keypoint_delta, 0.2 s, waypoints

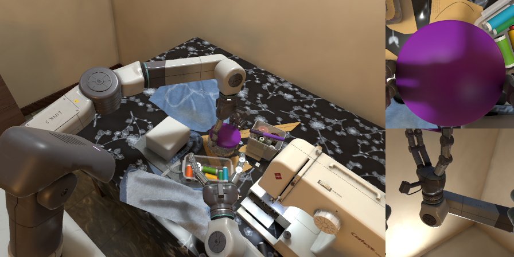R 130 575 424, -3 -9 100, -99 17 -1, 126, tips 0 -75 146, 12 74 147, -12 74 147. L 183 652 596, 11 99 -12, -64 -2 -77, 110, tips 0 65 146, 12 -63 147, -12 -62 147. Camera 770, 7 73 68, 99 -10 0

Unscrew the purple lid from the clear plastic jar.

R500500500t500500500i500500500m500500500 L487451496523498505504494482t500474502i500522502m500521502
